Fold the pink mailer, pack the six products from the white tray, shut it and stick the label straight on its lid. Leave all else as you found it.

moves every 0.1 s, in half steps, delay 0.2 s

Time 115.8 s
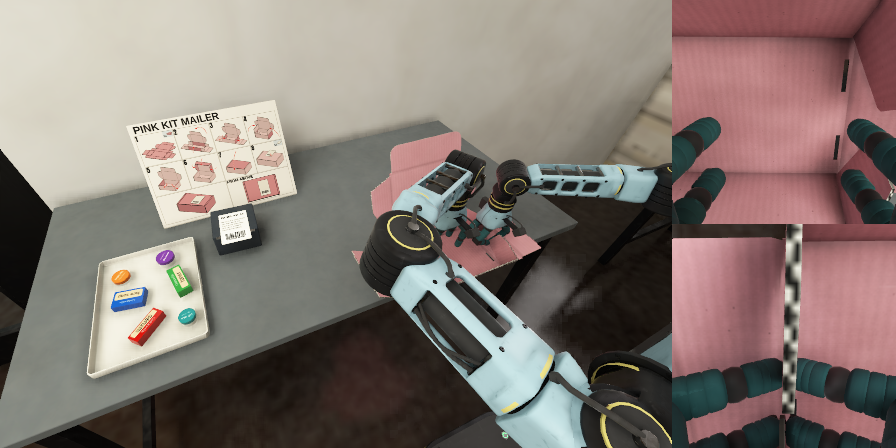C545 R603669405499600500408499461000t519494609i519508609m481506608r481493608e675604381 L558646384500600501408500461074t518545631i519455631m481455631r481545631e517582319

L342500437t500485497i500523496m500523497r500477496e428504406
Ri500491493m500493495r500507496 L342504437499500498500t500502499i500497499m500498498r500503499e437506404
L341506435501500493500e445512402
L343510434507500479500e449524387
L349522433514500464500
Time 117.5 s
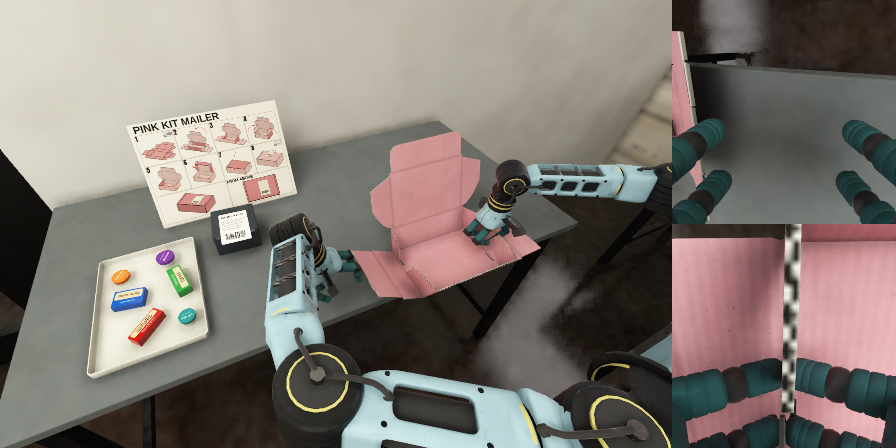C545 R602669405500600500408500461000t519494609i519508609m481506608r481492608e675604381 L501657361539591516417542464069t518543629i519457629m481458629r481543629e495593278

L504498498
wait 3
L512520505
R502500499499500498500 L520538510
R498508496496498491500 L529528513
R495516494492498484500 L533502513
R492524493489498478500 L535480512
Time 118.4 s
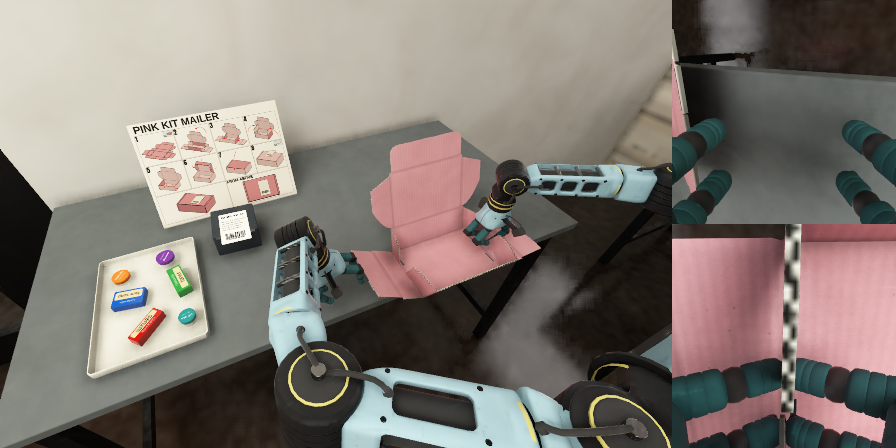C545 R602669405501600499408501461000t519494609i519508608m481506608r481493608e674604381 L503661363539591516417542464069t518543629i519457629m481458629r481543629e495595280

R490530494488500475500 L536472514
R493536495488498475500 L534472515
R497536495488498479500 L534474515
R501534493489498481500 L525480510
R502530495489498486500m500494497r500508494 L515488504
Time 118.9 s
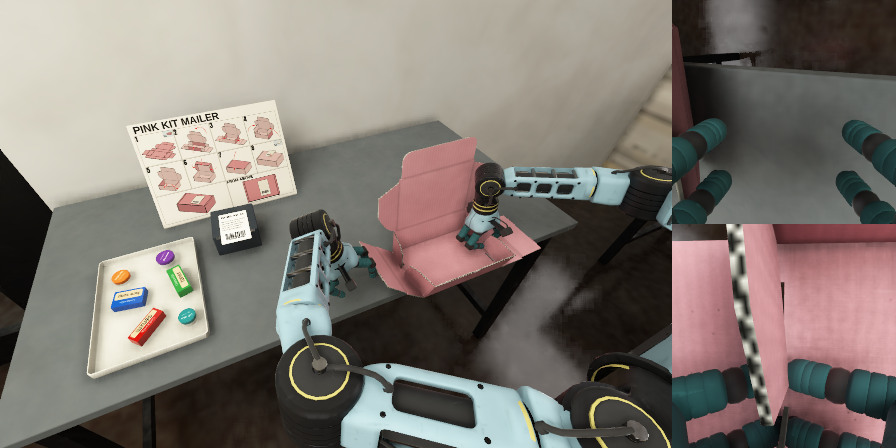C545 R600674404518598490410513459000t519494608i519508607m481506607r481492609e659606380 L510657366539591516417542464069t518543629i519458629m481458629r481543629e495593281

R502530495i500492495m500493496r500508495
R502528495495498494500
hold
hold
hold
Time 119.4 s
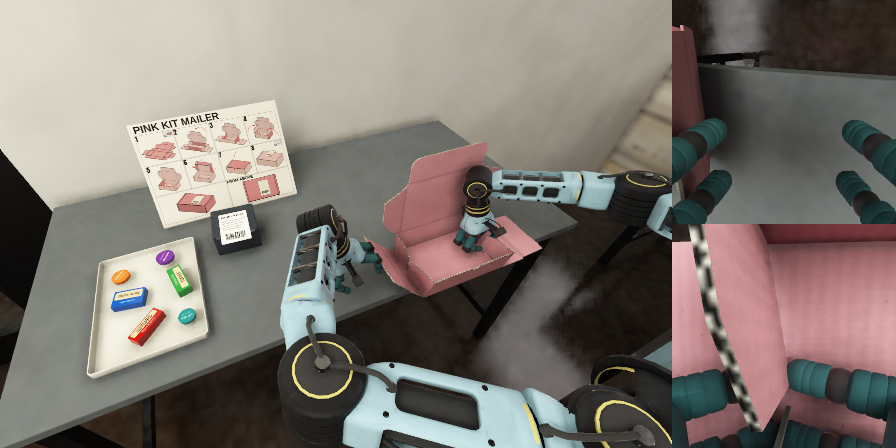C545 R600675404525596486411517458000t519494608i519508607m481504604r481491605e653607378 L512655366539591517417542464069t518543629i519458629m481458629r481543629e495593282

hold
hold
L500500504
L498500505
hold
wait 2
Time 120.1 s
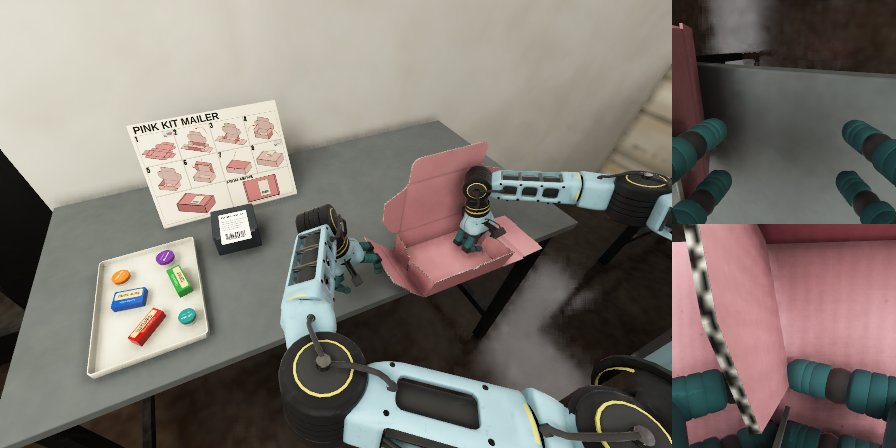C545 R600675404525596487411517459000t519494608i519508607m481504604r481490605e653607378 L512655366539591517417542464069t518543629i519457629m481458629r481543629e496593282

R505522496489498496500
R505520496486498494500 L504498503499500503500
R505520496483498493500 L514490506
R505518496483498493500 L528480511498500505500
R505518496486498494500 L537472516497500508500
L537472517495500509500
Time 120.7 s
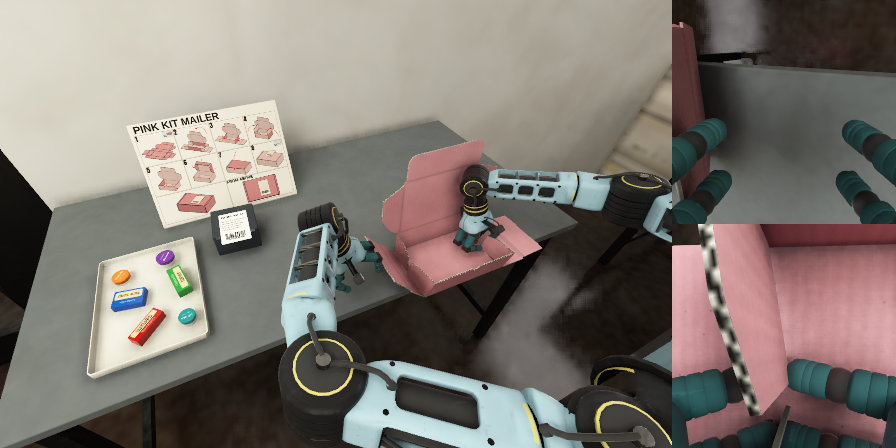C545 R600675404527594481411517457000t519494608i519508608m481504604r481491604e650607377 L514654367537591516416541464069t518543629i519457629m481458629r481543629e496592283

L527480514
hold
hold
hold
L521488512499500503500
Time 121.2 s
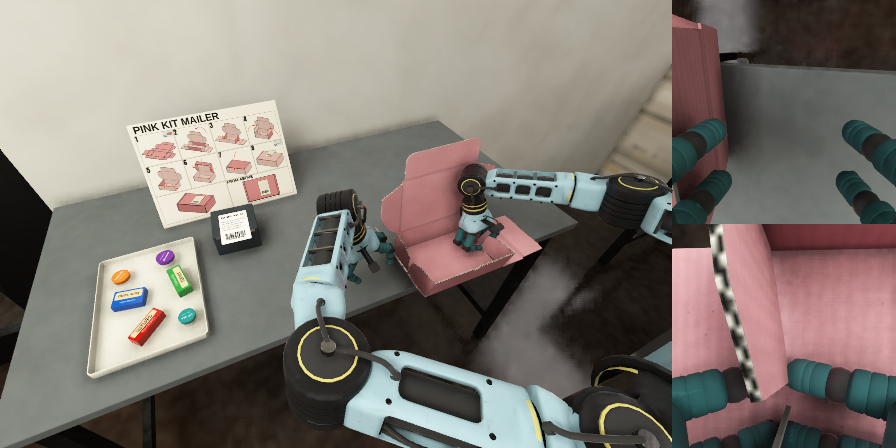C545 R600674403528594480411517457000t519494609i519508608m481504604r481491604e649607377 L519650369534593515414537463069t518543629i519457629m481458629r481543629e496591286

L543478519496500506500e509480527
L560470526495500512500
L565472528495500512500
L566478530495500512500
L562486527496500511500
R505522497500500500500 L544492521497500508500
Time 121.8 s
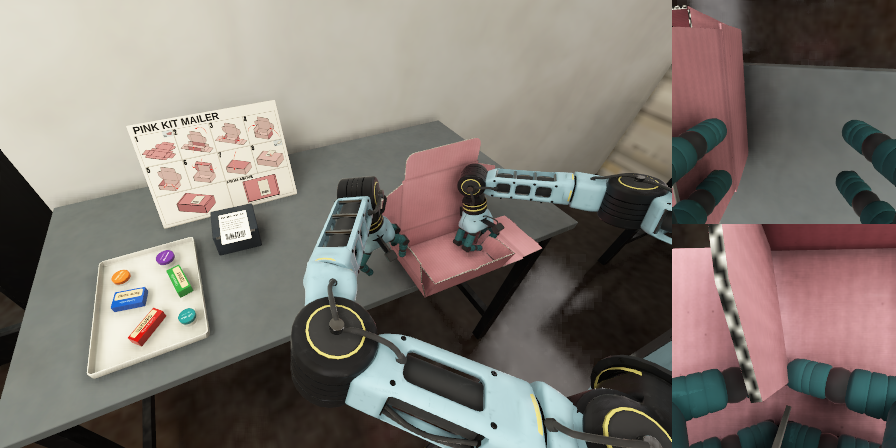C545 R600674403528594480411517457000t519494609i519508608m481504604r481491604e649607377 L528645373528595512412530462069t518543629i519458629m481458629r481543629e499586293

R505522497509500505500
R505524497517500507500
R507524496520498508500 Li500498499
R508522498520498508500
R510522497520498508500 L503500501
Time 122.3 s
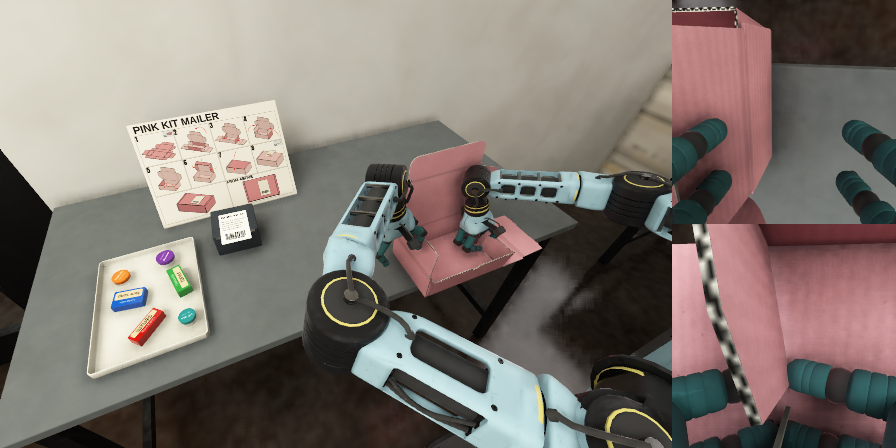C545 R600675404524596488410517459000t519494608i519508607m481504604r481491605e655606379 L535643376524597510411526462069t518543629i519458629m481458629r481543629e501585298

R510522497522500509500
R510522497520500510500
R509522496514500506500 Li500498500
R509522496
Li500498501
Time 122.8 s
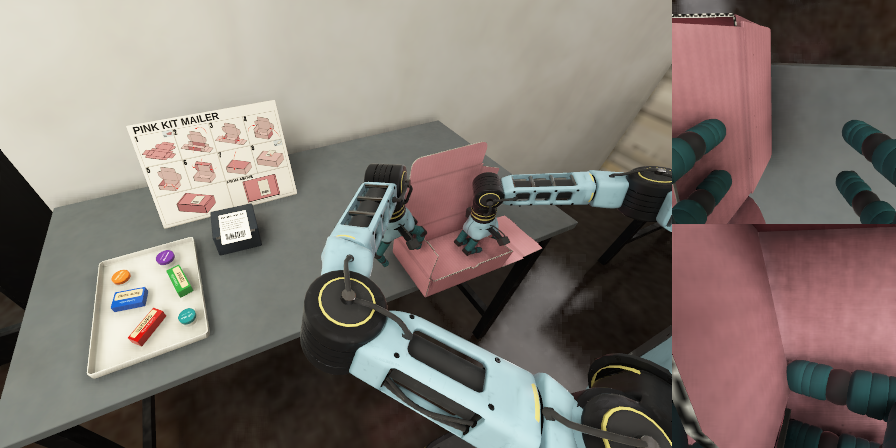C545 R600676404516599505409517461000t519495607i519508606m481505606r481492607e663605381 L535644376524597510411526462069t518543629i519457628m481458629r481543629e501585297

hold
hold
hold
Li500499500
L506500499
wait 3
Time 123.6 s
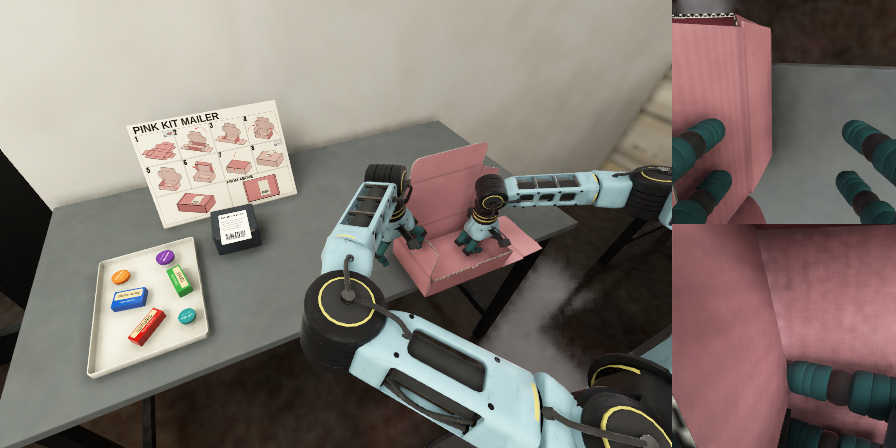C545 R600676405516599506409517462000t519495607i519508606m481505606r481492607e663605381 L535644376524597510411526462070t518543629i519457629m481458629r481543629e501585297

L522498509497502504500
L542498517497502508500i500499500
L556504524495500512500i500499500
L558510523495500513500i500499500
L553522521494500514500
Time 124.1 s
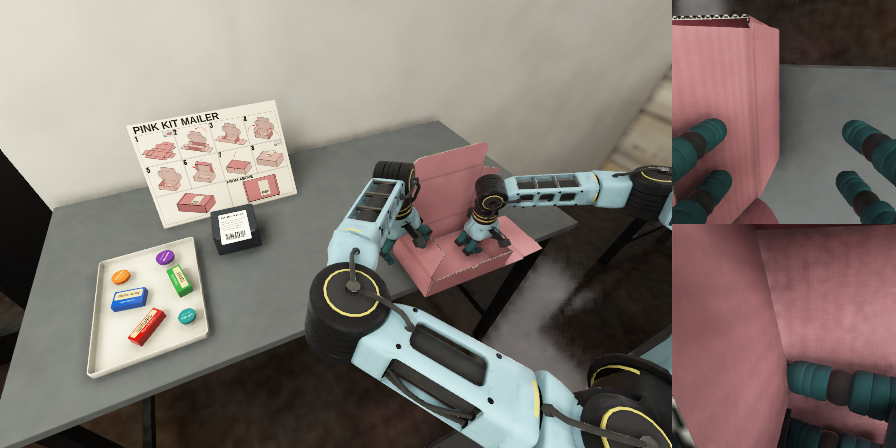C545 R600676404516599506409517462000t519495607i519508606m481505606r481492607e663605381 L540644378520598508410522462068t518543629i519458629m481458629r481543629e504584302

L547532519494500516500i500497500m500498500
L536544514493500517500i500496500m500497500
L527552509494500519500
L513558505492500520500i500496500m500497500
L504556500494500519500i500496500
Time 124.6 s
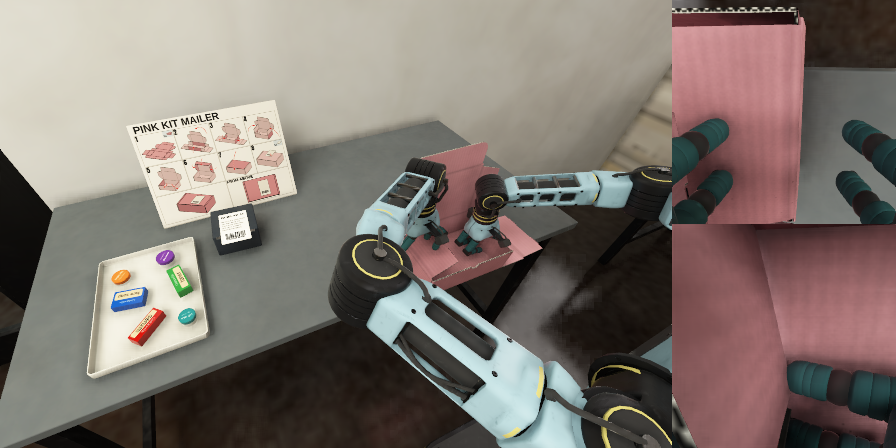C545 R600676404516599506409517462000t519495607i519508606m481505606r481492607e663605381 L549651382508600503408509461069t518543629i519458629m481457629r481543629e511584312

L499538498495500513500m500501500
L499520498m500501500
Li500499500
Li500501500
hold
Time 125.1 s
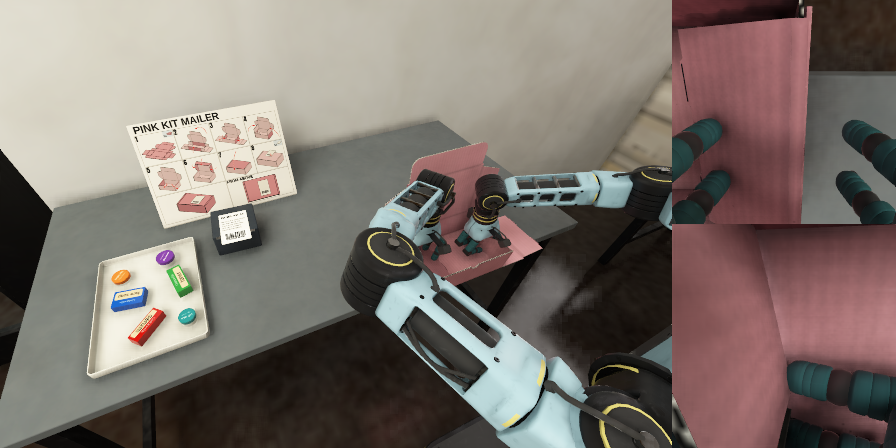C545 R600676404516599506409517462000t519495607i519508606m481505606r481492607e663605381 L549658382500600500408500461072t518543629i519455629m481457629r481543629e514586316

Rt500506497i500490496m500493496r500510494 Lt500497495i500506492m500505493r500496492
R508518498t500509494i500486491m500488491r500515489 L504506500t500495491i500507491m500506491r500495491
R508516498t500510493i500485490m500488490 L505512502t500495491i500507491r500495491
R508514498 L508516503t500495493i500508493m500507493r500494493
R506510499 L507518501t500494494i500508494m500508494r500494494
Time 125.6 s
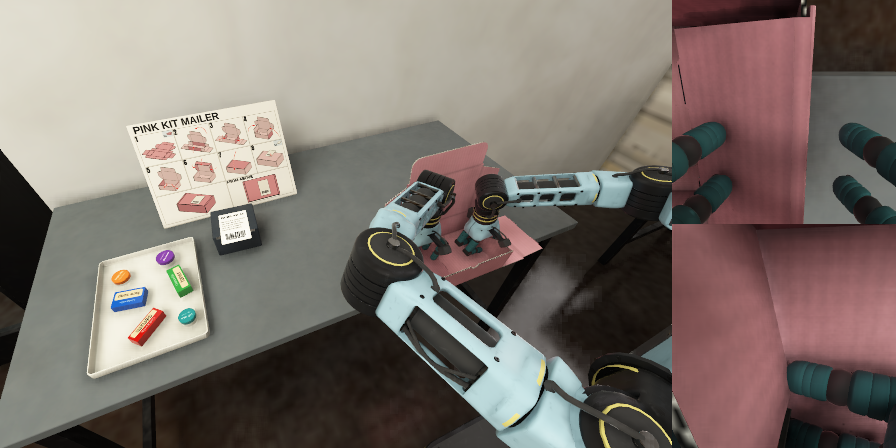C545 R600676405516599506409517462000t519495607i519508606m481505606r481492607e663605381 L549659382500600500408500461061t518538621i519460621m481460621r481538621e514586316

R507508501 L507518501t500493494i500508494m500508494r500493494
R505504502 L507516501t500494495i500507495m500507495r500494495e509502509
R505502502 L504516500t500495495i500499500m500499500r500495495
R505500502 L503518501m500498502
L499518498t500497497r500497497
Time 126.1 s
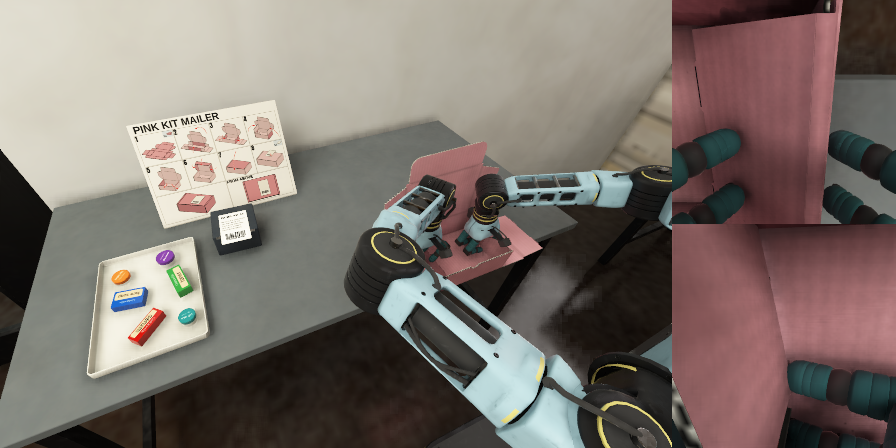C545 R600675405516598506409517461000t519495607i519508606m481505605r481492607e663605381 L551663382500600500408500461042t518528612i519470614m481470614r481529613e516587318

R503500501 L498520496t500497498
Ri500485488r500515487 L496518495t500496499i500499501r500497498
L496520495t500496499r500497498
L496518495t500495500r500496499
L496516495t500500499r500496499
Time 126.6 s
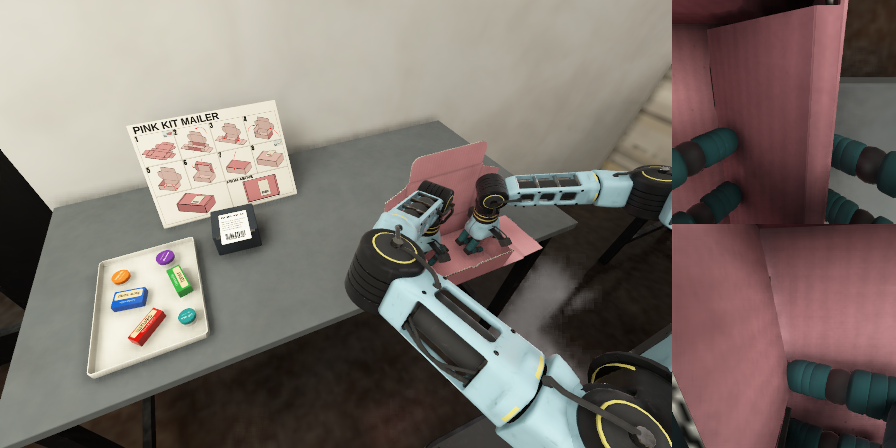C545 R600675405516598506409517462000t519495608i519508607m481505606r481492608e663605381 L550667382500600500408500461040t519523609i519467616m481467617r481525610e515589318

L494512496t500501500r500495500
L494510496r500495500
L494510496r500495500
L494510496r500495500
L494510496r500495500
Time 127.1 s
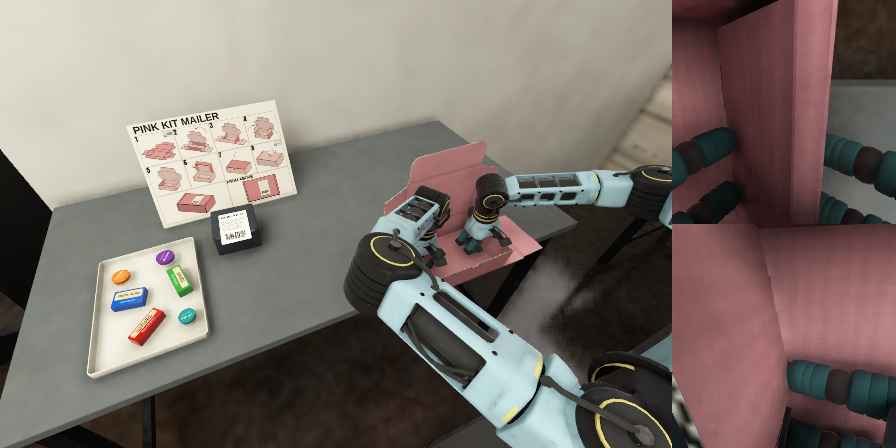C545 R600675405516598506409517462000t519495608i519508607m481505606r481492608e663605381 L549669382500600500408500461040t519522609i519467616m481466617r481518609e515590317

L496508495r500495500
L496506495r500495500
L496506495r500495500
L496506495t500497499i500505499m500505499r500497498
Rm500488492 L496506495t500493496i500516495m500516495r500492494
